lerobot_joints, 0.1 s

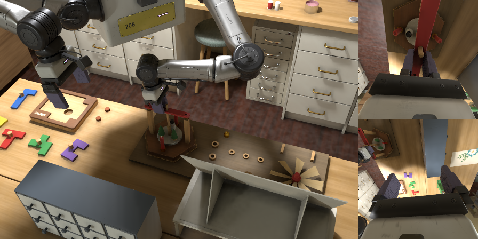R joints -7 122 16 127 -61 65 -2, 389 -343 525, 18 12 -98, 66 -75 3, 94. L joints 63 2 -106 122 -124 101 163, 236 -50 193, 14 11 -98, 64 -77 0, 23. Torso joints 731. Base. Camera 1169 -419 1149, -63 30 -72, 47 88 -5
{"right_j1.pos": -6.6, "right_j2.pos": 122.1, "right_j3.pos": 15.7, "right_j4.pos": 126.6, "right_j5.pos": -61.1, "right_j6.pos": 64.9, "right_j7.pos": -1.8, "right_grip.pos": 100, "left_j1.pos": 63.5, "left_j2.pos": 1.8, "left_j3.pos": -106.1, "left_j4.pos": 122.2, "left_j5.pos": -124.2, "left_j6.pos": 100.6, "left_j7.pos": 163.5, "left_grip.pos": 25, "t1.pos": 731.4, "forward.pos": 0.0, "left.pos": 0.0, "turn_left.pos": 0.0}

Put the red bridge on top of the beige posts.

{"right_j1.pos": -6.6, "right_j2.pos": 122.1, "right_j3.pos": 15.7, "right_j4.pos": 126.6, "right_j5.pos": -61.1, "right_j6.pos": 64.9, "right_j7.pos": -1.8, "right_grip.pos": 100, "left_j1.pos": 63.1, "left_j2.pos": 1.9, "left_j3.pos": -106.5, "left_j4.pos": 121.7, "left_j5.pos": -124.8, "left_j6.pos": 100.2, "left_j7.pos": 163.3, "left_grip.pos": 19, "t1.pos": 731.4, "forward.pos": 0.0, "left.pos": 0.0, "turn_left.pos": 0.0}
